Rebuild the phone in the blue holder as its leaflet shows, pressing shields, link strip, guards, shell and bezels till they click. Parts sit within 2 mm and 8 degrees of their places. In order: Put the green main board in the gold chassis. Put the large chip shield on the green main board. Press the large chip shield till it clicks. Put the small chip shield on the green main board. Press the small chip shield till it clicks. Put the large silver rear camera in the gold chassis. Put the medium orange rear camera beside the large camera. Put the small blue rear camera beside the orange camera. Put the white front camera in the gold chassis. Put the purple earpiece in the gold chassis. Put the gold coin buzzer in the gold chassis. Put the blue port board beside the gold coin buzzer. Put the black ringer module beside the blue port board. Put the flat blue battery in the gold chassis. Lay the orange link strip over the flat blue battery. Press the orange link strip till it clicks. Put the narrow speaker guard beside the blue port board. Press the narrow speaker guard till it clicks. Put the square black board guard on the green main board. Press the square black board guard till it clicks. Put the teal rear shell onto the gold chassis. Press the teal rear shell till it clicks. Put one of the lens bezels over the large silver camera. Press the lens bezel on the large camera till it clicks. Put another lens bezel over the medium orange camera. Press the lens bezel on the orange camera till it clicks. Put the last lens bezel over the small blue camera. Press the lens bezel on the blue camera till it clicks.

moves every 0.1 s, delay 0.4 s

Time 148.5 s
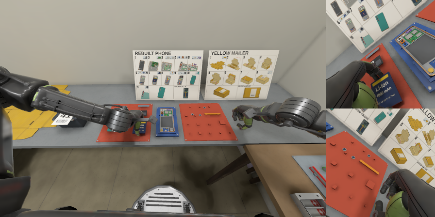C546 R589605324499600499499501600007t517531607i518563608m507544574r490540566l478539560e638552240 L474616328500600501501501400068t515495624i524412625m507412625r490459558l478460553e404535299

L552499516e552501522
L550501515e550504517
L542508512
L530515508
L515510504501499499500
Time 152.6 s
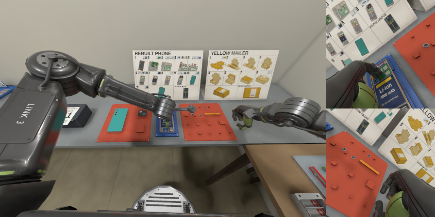C546 R589605324499600499499501600007t517531607i518563608m507544574r490540566l478539560e637552240 L508614339500600501502501400079t516501625i524406626m507406625r490460564l478461556e437535312

R497500502500508500500 L485495496e488492496
R495501504500516499500 L471492493
R492501506500525499500 L454492491
R490502509500531500500e489478542 L442495488499501500500
R489503510500534500500e484478549 L439496487
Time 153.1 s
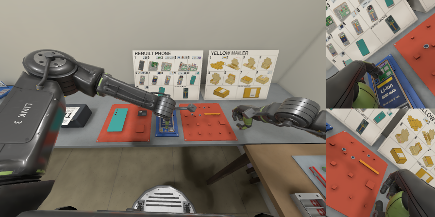C546 R588606325499600499507501600007t517531607i518563608m507544574r490540566l478539560e637551242 L504613338500600501502501400079t516501625i524406626m507406625r490460566l478461559e435534311

R490502511500535499500e479481552 L439495486
R490503510499535500500e476485550 L440493486
R490503510499535500500e472488548 L440492486
R490503510500535500500e470492545 L439492486e442518443
R490503510500535499500 L439492486499500501500e443531435
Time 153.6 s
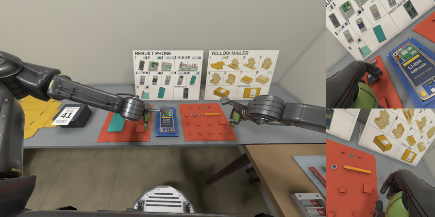C546 R584607329500600499556501583007t517531607i518563608m507544574r490540566l478539560e631542264 L477611332500600500501500400080t516501625i524406626m507406625r490460566l478461559e407532299

R490503510499535499500 L438493486e453534429
R490503510499535500500 L440493487e464531427
R491502510500534500500 L451494489e478525439
R492503510500535499500e471502525 L464495491
R492504511500535499500e469498523 L481497495
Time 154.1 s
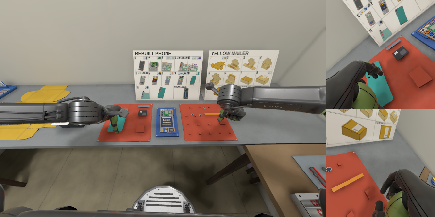C546 R580609335500600498595501532007t517531607i518563608m507544574r490540566l478539560e615538287 L445607325500600500501500400080t516501625i524406626m507406625r490460566l478461559e377542267

R492504511500534499500e469496520 L494499498
R492504511500534500500e472500517
R492503510500534500500e476508515
R492503510500534499500e478512513 L501498499
R491503510500535499500
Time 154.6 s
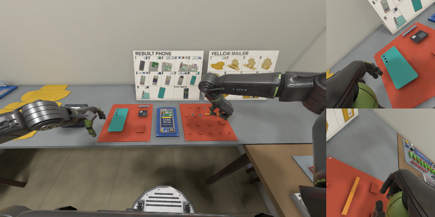C546 R574612341500600498595499468007t517531607i518563608m507544574r490540566l478539560e599538300 L429605322500600500501500400079t516501625i524406626m507406625r490460566l478461559e371551247

R491503510500534500500
R492503510500534500500
R493503510500534499500
R493503510500533499500 L501499499
R494503508500528499500
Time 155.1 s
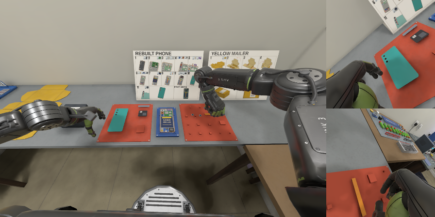C546 R569614347500600498556498417007t517531607i518563608m507544574r490540566l478539560e587545307 L429605322500600500501500400079t516501625i524406626m507406625r490460566l478461559e371551247

R495502506500521500500
R498500503500511500500
hold
R501499499501500500500
hold
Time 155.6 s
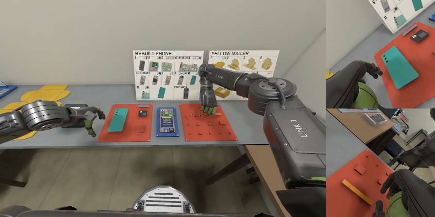C546 R565616352501600497504497400007t517531607i518563608m507544574r490540566l478539560e579553310 L429605322500600499501499400079t516501625i524406626m507406625r490460566l478461559e371551246

hold
hold
hold
hold
R502500499
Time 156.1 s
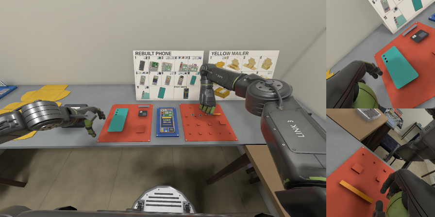C546 R565616352501600497501497400007t517531607i518563608m507544574r490540566l478539560e579553310 L429605322500600499501499400079t516501625i524406626m507406625r490460566l478461559e371551247

L502499499
hold
R501499499
hold
R501503499
R501511499
R501516499
R501515499
R501511499
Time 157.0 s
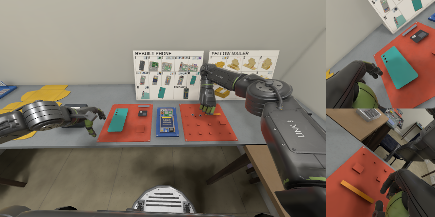C546 R565616352501600497501497400007t517531607i518563608m507544574r490540566l478539560e579553310 L429605322500600499501499400079t516501625i524406626m507406625r490460566l478461559e371551247

R501506499
R501502499
R501501499
hold
hold
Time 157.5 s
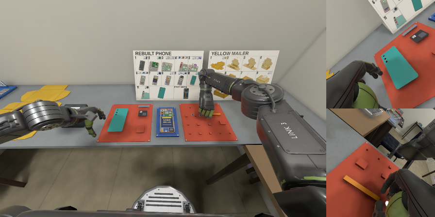C546 R565623352501600497501497400007t517531607i518563608m507544574r490540566l478539560e577558310 L429605322500600499501499400079t516501625i524406626m507406625r490460566l478461559e371551247

hold
Rt500505499i501495500
hold
Rt500504500i501495500
Rt500502500i500495500
Ri500495500
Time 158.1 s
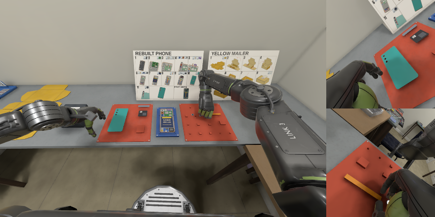C546 R565624353501600497501497400006t518531607i518562608m507544574r490540566l478539560e577558310 L429605322500600499501499400079t516501625i524406626m507406625r490460566l478461559e371551247

R500499499t500497500i500495500
Rt500499499i500499499
Rm500500498r500501498l501501498
R501499499t500503499i500499499m500500497
Rr500501498
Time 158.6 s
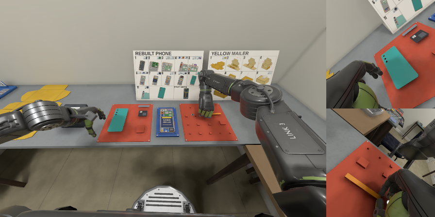C546 R565624353501600497501497400000t517534607i519555609m507544574r490540566l478539560e577558310 L429605322500600499501499400079t516501625i524406626m507406625r490460566l478461559e371551247

Rr500500498l500500499
Rl500500499
Rm500500499
hold
hold
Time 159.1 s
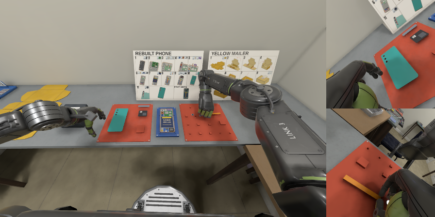C546 R565624353501600497501497400000t517534606i519555608m507544571r490541563l479540557e577558310 L429605322500600499501499400079t516501625i524406626m507406625r490460566l478461559e371551247

R501496499
R501492499
R501490498
R499490498500499500500
R491488495500493500500
R480487490500484500500
R470489485500475500500
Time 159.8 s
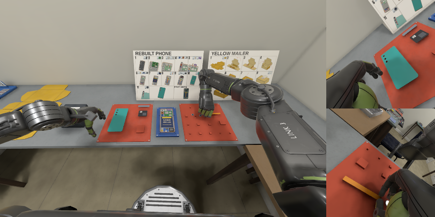C546 R565622352501600497501497400000t517534606i519555608m507544570r490540563l479540557e578556310 L429605322500600499501499400079t516501625i524406626m507406625r490460566l478461559e371551247

R462493481500470501500 L500498499
R458497480500467501500e484487503
R458499479500466500500e479487503
R459499480500466500500
R459499480499466500500
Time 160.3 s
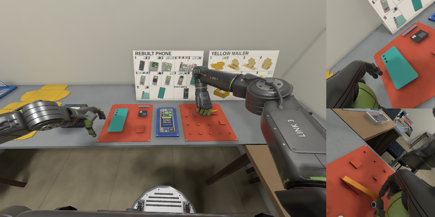C546 R555617348501600497529497404000t517534606i519555608m507544570r490540563l479540557e577550310 L429605322500600499501499400079t516501625i524406626m507406625r490460566l478461559e371551247

R459499480499466500500
R459499480500467500500
R459499480500467501500
R461500480500468501500
R467501483500473500500e478507500
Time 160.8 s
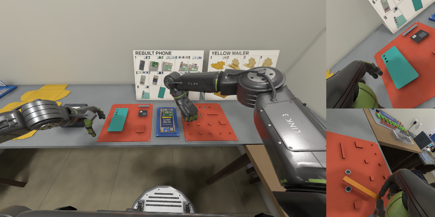C546 R533616338503600498580497440000t517534606i519555608m507544570r490540563l479540557e564544312 L429605322500600499501499400079t516501625i524406626m507406625r490460566l478461559e371551247

R476501488500480500500e485514501
R488501493500489501500e492510501
hold
hold
L501499499
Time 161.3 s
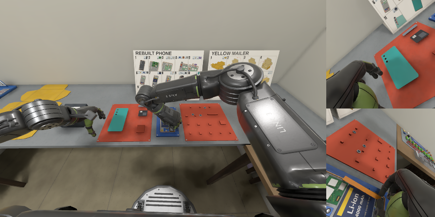C546 R513617328503600499600497492000t517534606i519555608m507544570r490540563l479540557e552545312 L430605322500600500501500400079t516501625i524406626m507406625r490460566l478461559e372551247

R501500499500500500500 Le500506499
R501504499
R501509499e500514501
R501510500e502515501
R502509500e501515501
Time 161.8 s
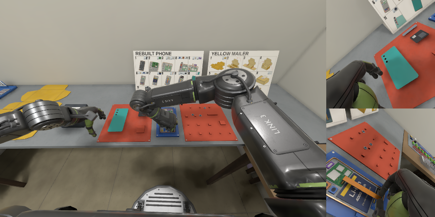C546 R510617327502600500600498499000t517534606i519555608m507544570r490540563l479540557e552547312 L430605322500600499501499400079t516501625i524406626m507406625r490460566l478461559e371551247

R501504500
R501501499
hold
hold
R501499499500501500500
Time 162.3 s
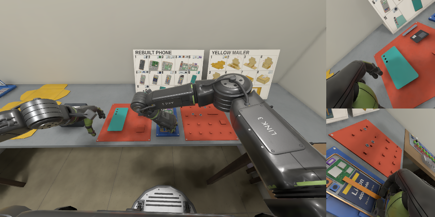C546 R510621328503600499600497499000t517534606i519555608m507544570r490540563l479540557e553552312 L430604322500600500501500400079t516501625i524406626m507406625r490460566l478461559e371551247

R501499499500502500500e501505500
Re500506500
hold
hold
hold
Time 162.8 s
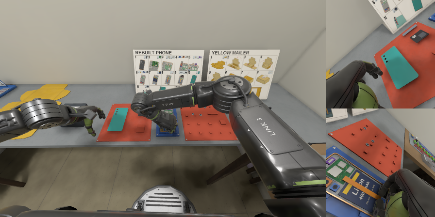C546 R510621328503600500600497497000t517534606i519555608m507544570r490540563l479540557e553552312 L430604322500600499501499400079t516501625i524406626m507406625r490460566l478461559e371551247

Rt500501499i500499499
Rt499500500i500499500
Rt500498500i500502500
Rt500495502i499505500
Rt500495501i499508500
Rt500499500m500500502r500500502l500500501
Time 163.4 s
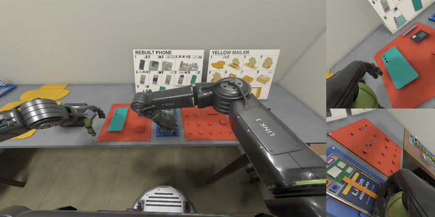C546 R511621328503600500600497497000t517534606i519555608m507544570r490540563l479540557e553553312 L430604322500600500501500400079t516501625i524406626m507406625r490460566l478461559e371551247

Rl500500502
Rr500500502
R501498499m499500502r500500502
R501496499l500500501e501503501
R501494499m500500502e501504500
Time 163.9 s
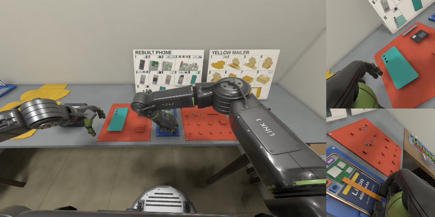C546 R510621328503600500600497497008t517531607i518563608m507544572r490540564l479540558e553553312 L430604322500600499501499400079t516501625i524406626m507406625r490460566l478461559e371551247

R501492499m500500501e500499500
R501492499
hold
hold
hold
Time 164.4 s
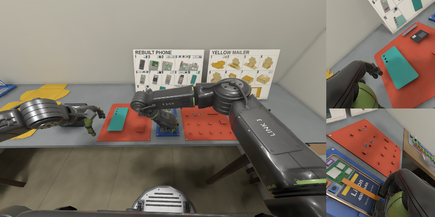C546 R510618327503600500600497497007t517531607i518563608m506543574r490540566l478540559e554553312 L430604322500600499501499400079t516501625i524406626m507406625r490460566l478461559e371551247

R500499502500492500500t500492500i499507499
R500499504500483500500
R500499506500473500500e503486500
R500499508501467500500e507481499 Le500500500
R500499510501464500500i500501500
R501500509500464500500
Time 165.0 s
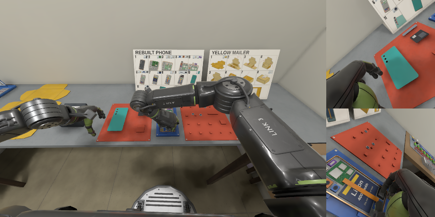C546 R510618329503600500600497509015t517526607i517568608m506543574r490540566l478540559e554552312 L430604322500600499501499400079t516501625i524406626m507406625r490460566l478461559e371551247

R501498510500464500500
R501499510500464500500
R500499510500464501500
R500499509501464501500
R500499509501464500500
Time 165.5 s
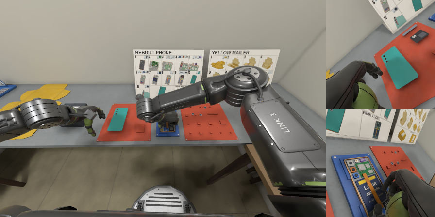C546 R510618334503600502574497568019t517523607i517571608m506544574r490540566l478540559e561543312 L430604322500600500501500400079t516501625i524406626m507406625r490460566l478461559e371551247

R500499509501465500500
R501499508500471500500
R501499505500478500500
R500501502500488501500
R500502500500496501500
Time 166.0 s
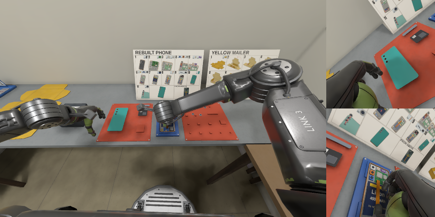C546 R509618340501600503510497599019t517523607i517571608m506544574r490540566l478540559e575539309 L429604322500600500501500400079t516501625i524406626m507406625r490460566l478461559e371551247

R501502499
hold
hold
hold
R501501499
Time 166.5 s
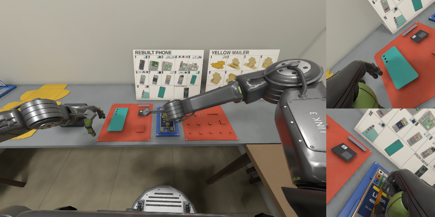C546 R509619341500600503495497600019t517523607i517571608m506544574r490540566l478540559e580539308 L429604322500600499501499400079t516501625i524406626m507406625r490460566l478461559e371551247

R502503500501500500500
R502503500
R501502499
R501501499500501500500
R501501499500502500500
R501501499500503500500
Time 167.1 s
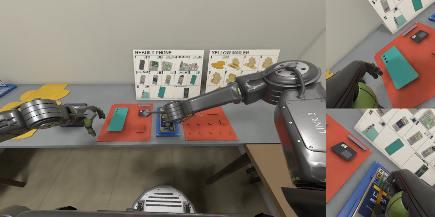C546 R510620342500600504495496600019t517523607i517571607m506544574r490540566l478540559e581540308 L429604322500600499501499400079t516501625i524406626m507406625r490460566l478461559e371551247

R502500499500503500500
hold
Ri500500501
hold
hold
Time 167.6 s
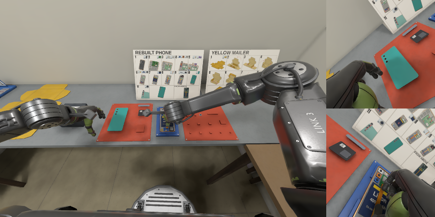C546 R510620342500600504499496600019t517523606i517571607m506544574r490540566l478540559e580540309 L429604322500600500501500400079t516501625i524406626m507406625r490460566l478461559e371551247

R501501499t499499500
R501502499
R501505499
R501507499
R501509499
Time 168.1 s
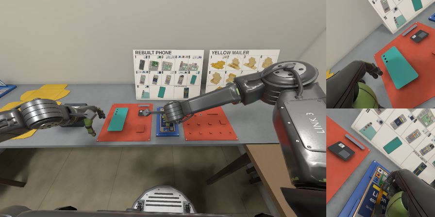C546 R510620342500600504499496600019t517523606i517571608m506544574r490540566l478540559e580540309 L429604322500600500501500400079t516501625i524406626m507406625r490460566l478461559e371551247

R502511499i499500500
R502512499t501500502
R502513499t501499502
Rt501502502i500496500m500500499r500500499l501500499
Rt501505501i501493499m500500497r500500497l501500497
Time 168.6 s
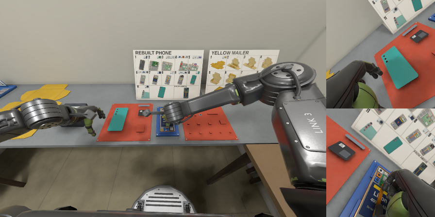C546 R509621342500600504499496600019t516523605i517571607m506544574r490540566l478540559e580541310 L429604322500600500501500400079t516501625i524406626m507406625r490460566l478461559e371551248

Rt501506500i501492498
Ri501494499m500500497r500500497
Ri500498500m500500497r500500497l500500498 Li500499500m499501500
Rt502504502m500500497l501500498 Lt500503500i498496500m499512499
Rm500500497r500500497l501501498 Lt500507499i495492499m498538482
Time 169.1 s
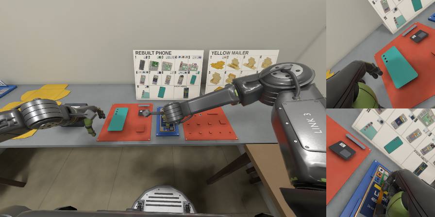C546 R509621342500600504499496600014t515525603i518566605m506544572r490540563l479540557e579541310 L429604322500600500501500400079t516501625i524406626m507406625r490460566l478461559e371551248

Rm500500497r500500497l500501498 Lt500510499i493491498m499546463
Rm500500497l500500498 Lt500509499i494493498m501533456
Rm500500497r500501497l500500498 Li496496499m501515470
hold
Rm500501498l500501499 Lm500502493
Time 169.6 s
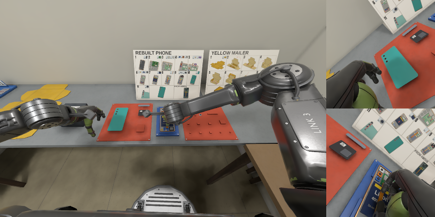C546 R509622342500600504499496600008t516531602i518564604m506544567r490540560l479540554e579541310 L429604322500600500501500400072t515507624i519399625m505442608r490460566l478461559e371551248

hold
R502507501t501499503i500500501m500501500r499501500 L503500504t500485502i500511502
R502501501t501495504i499503502m500499504r500499502l501499503 L507501509t500483499
R502495501t501492504i499507503m500500506r500500505l500499503 L512503514t500484497i500513501
R502491500t500491503i499508502m500498508r500499505l500498506 L517503517t500489491i500511493e507488528
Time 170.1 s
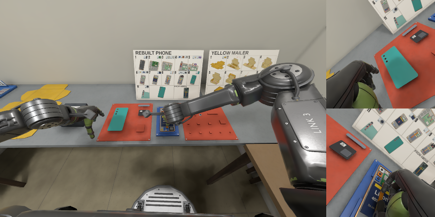C546 R509622342500600504499496600008t516531602i518564605m506544563r490541557l478541552e579541310 L429604322500600500501500400071t516512623i515394624m506457575r490460566l478461559e371551248

R508487498t500492501m500500507l500499505 L519503518t500488484i500510489e510489532
R520486495t500497500m500500505r500500502 L520503518t500489486i500511483
R535488493500500500500r500500502 L520502519501500500500t501489491i501510488
R549493491499500500500r500500502l501500501e543490479 L520503519t500490497i501510493
R556495490r500500502 L519503519t501489499i501510498
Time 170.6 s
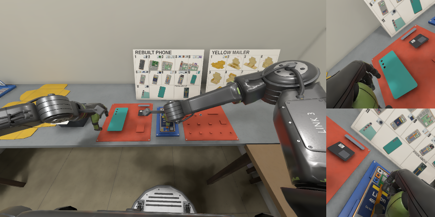C546 R511618341500600503499497600020t517522606i517572607m506543572r490540562l478539557e581538308 L436605329500600499501499400038t516489616i515415620m506457574r490460566l478461559e374545259

R558494490499500500500r500500502 L519503519501500500500t501494500i501505500
R557492490 L519503518t500502499i500502499m500500499r500500499l501500499
R557491490499500500500 L519503519t500504500i501504500m501500500r500500501l501500500
R557491490e549512449 L518503519t499502500i500502500
R557491490499500500500e545521445 L518503519t500501500i501504499m500500499r500500499l500500499
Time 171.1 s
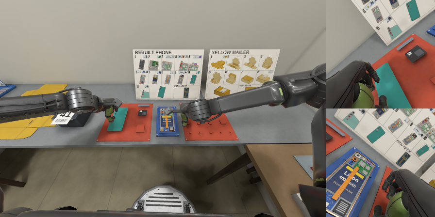C546 R536614337500600502499498600022t517521606i517573607m506544574r490540565l479539559e604535295 L445608340500600500501500400015t517473607i517430608m506457574r490460566l478461559e382541275

R557491490e538522442 L519503519501500500500t500496500i500502500m500500501r499500500l500500501
R558491489499500500500 L519503519t501495500
R552492490 L518504518m500500501r500500501l500500501
R541493493499500499500 L518503519t500500499i500502500e521498519
R525495495 L517504519t500498499i501504499m500500497r500500497l500500498
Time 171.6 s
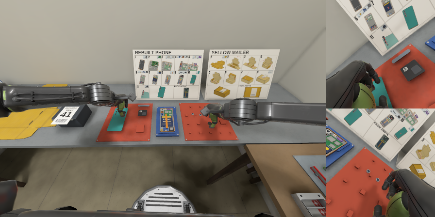C546 R566610332500600501499499600022t517521606i517573607m506544574r490540566l479539559e630542267 L455610350500600500501500400015t517476606i518434607m506457573r490460565l479461559e391540288

R511497498 L517503520t500501500i500501500m500499500r500500499l501500500
L517503519501500500500t500497500i500503499m500500498r500500498l500500499
L517504519t500500501i499498501m500500502r500500502l500500501
L516503517m500500501r500500501
L513502513
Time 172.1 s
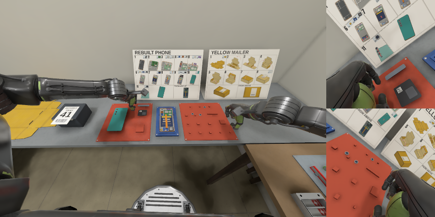C546 R584607329500600500499500600022t517521606i517573607m506544574r490540566l479539559e636548248 L465612361499600500501500400009t517471606i518437607m506457573r490460565l479461559e402540298

L507501508i500499500
R499499499 L502499503
hold
hold
hold
